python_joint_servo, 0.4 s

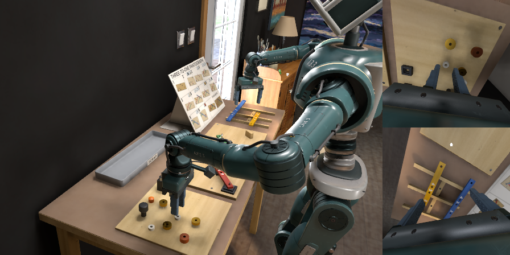R joints 78 80 -89 110 -96 80 -100, 389 -399 104, 1 0 -100, 76 65 0, 110. L joints 55 76 -72 105 77 -76 29, 393 397 45, 0 0 -100, 1 100 0, 31. Torso joints 493. Base. Camera 102 1058 642, 33 -84 -43, -92 -39 4
right.servo_j([1.361, 1.394, -1.558, 1.914, -1.676, 1.395, -1.743])
right.gripper.move(0.110)
left.servo_j([0.955, 1.319, -1.264, 1.835, 1.349, -1.328, 0.515])
left.gripper.move(0.031)
torso.move(0.493)
base.move(0.000, 0.000, 0.000)

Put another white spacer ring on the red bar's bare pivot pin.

left.servo_j([0.951, 1.315, -1.266, 1.836, 1.342, -1.323, 0.520])
